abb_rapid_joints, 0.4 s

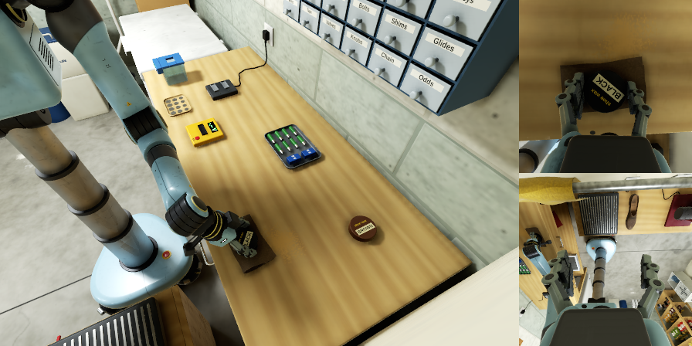R joints 110 -13 4 5 -113 14, 622 -95 1419, 0 0 -100, 0 -100 0, 104. L joints 20 12 74 -19 -90 81, 491 448 902, 4 50 -86, 100 -8 0, 68. Torso joints 609. Camera 810 357 1568, -59 26 -76, 43 90 -3
T_ROB_R: MoveAbsJ [110.1,-12.8,3.5,4.7,-112.9,13.8], vmax, fine, tool0;
T_ROB_R: g_MoveTo 104.0;
T_ROB_L: MoveAbsJ [20.1,11.6,74.2,-19.1,-89.8,81.5], vmax, fine, tool0;
T_ROB_L: g_MoveTo 67.9;
Set_torso [608.7];

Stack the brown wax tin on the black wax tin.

T_ROB_R: MoveAbsJ [110.2,-12.7,3.4,4.7,-112.8,13.8], vmax, fine, tool0;
T_ROB_L: MoveAbsJ [20.0,11.6,74.1,-19.1,-89.6,81.5], vmax, fine, tool0;
T_ROB_L: g_MoveTo 83.2;
